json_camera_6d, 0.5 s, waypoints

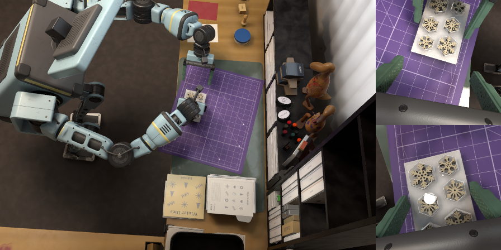R 23 -92 1660, 9 -15 98, 97 23 -6, 94. L 39 -199 1659, -13 81 57, -99 -17 1, 104. Camera 1550, 3 -37 -93
{"right": {"position": [0.023, -0.092, 1.660], "rotation": [0.222, -0.960, -0.170, 0.971, 0.234, -0.057], "gripper": 0.094}, "left": {"position": [0.039, -0.199, 1.659], "rotation": [-0.108, 0.558, -0.823, -0.985, -0.171, 0.013], "gripper": 0.104}}

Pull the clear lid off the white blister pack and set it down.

{"right": {"position": [0.024, -0.095, 1.684], "rotation": [0.222, -0.960, -0.171, 0.970, 0.235, -0.060], "gripper": 0.089}, "left": {"position": [0.048, -0.197, 1.666], "rotation": [-0.170, 0.531, -0.830, -0.974, -0.220, 0.059], "gripper": 0.104}}
